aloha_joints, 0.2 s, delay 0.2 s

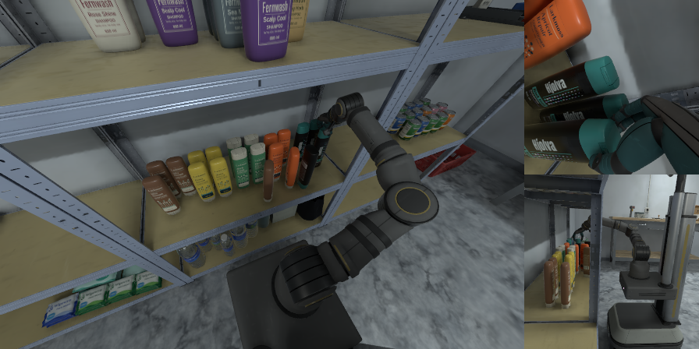R joints -87 -65 -82 82 -78 60 -14, 492 -352 205, 4 -37 -93, 100 5 2, 35, tips 13 16 105, 18 63 105, 4 63 106. Torso joints 173. Base. Camera 12 129 640, 61 -24 -75, -37 -93 0
[-1.524, -1.127, -1.425, 1.431, -1.370, 1.040, -0.250, 0.43, 0.013, 0.016, 0.105, 0.018, 0.063, 0.105, 0.004, 0.063, 0.106, 0.173, 0.000, 0.000, 0.000]

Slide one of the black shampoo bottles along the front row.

[-1.479, -1.076, -1.372, 1.455, -1.339, 1.054, -0.171, 0.79, 0.013, 0.000, 0.105, 0.018, 0.080, 0.105, 0.004, 0.078, 0.106, 0.173, 0.000, 0.000, 0.000]
